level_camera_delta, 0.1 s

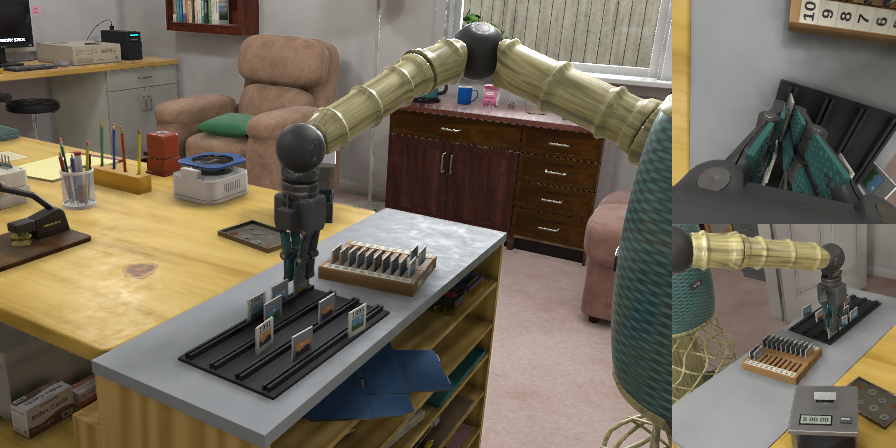R -54 492 1167, 0 100 0, 84 0 -55, 10. Camera 550, 1 32 95, 100 -3 0

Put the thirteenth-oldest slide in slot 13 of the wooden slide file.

R500500500500500500490
